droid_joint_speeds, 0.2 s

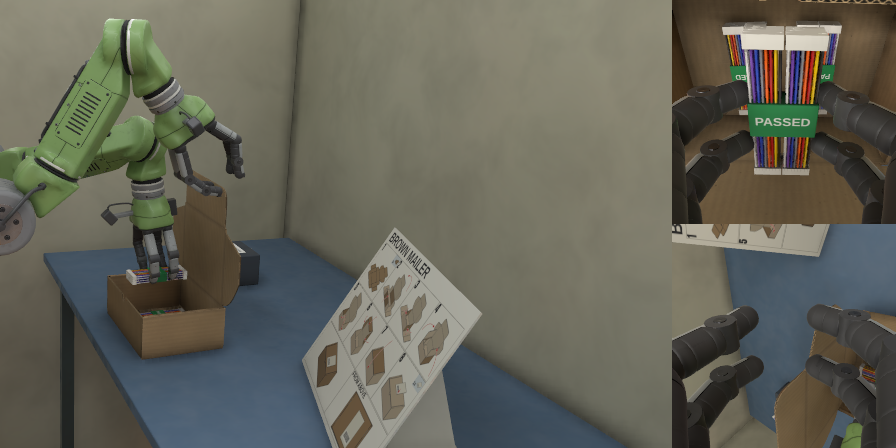R joints 4 -14 77 88 63 -148 -122, 540 -219 352, 62 1 -78, -78 0 -62, 29, tips 18 -23 147, 18 22 147, -18 22 147, -18 -22 147. L joints -26 -11 78 42 41 -127 -19, 509 4 125, 14 0 -99, -1 100 0, 37, tips 19 26 147, 18 -27 146, -18 -27 147, -18 26 147. Torso joints 703. Base. Camera 76 -1371 603, 50 83 -25, 87 -49 9

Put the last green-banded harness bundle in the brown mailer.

[0.00, 0.01, -0.01, 0.00, 0.00, 0.00, 0.00, 0.77, 0.000, 0.000, 0.000, 0.000, 0.000, 0.000, 0.000, 0.000, 0.000, 0.000, 0.000, 0.000, 0.06, 0.28, -0.53, -0.07, -0.28, 0.50, -0.33, 0.82, 0.000, 0.000, 0.000, 0.000, 0.001, -0.008, 0.000, -0.006, 0.004, 0.000, 0.000, 0.000, 0.000, 0.000, 0.000, 0.00]
